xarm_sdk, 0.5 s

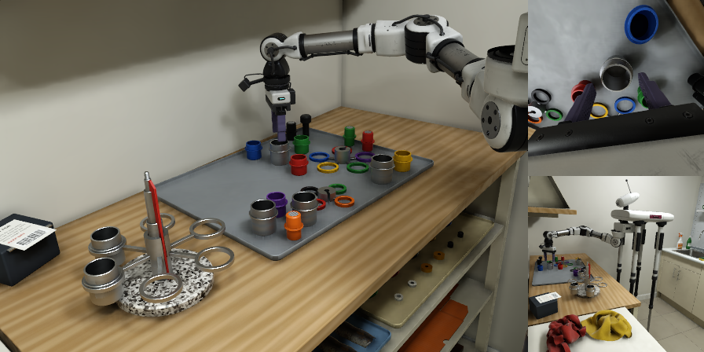R 859 -91 92, -1 1 -100, 79 -62 -1, 67. Base. Camera 9 853 541, 63 -65 -41, -73 -68 -5
arm.set_servo_cartesian([858.6, -91.3, 92.0, -179.5, -0.1, 51.8])
arm.set_gripper_position(520)
base.move(0.0, 0.0, 0.0)

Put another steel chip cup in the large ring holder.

arm.set_servo_cartesian([858.4, -92.5, 65.2, -179.5, -0.1, 51.8])
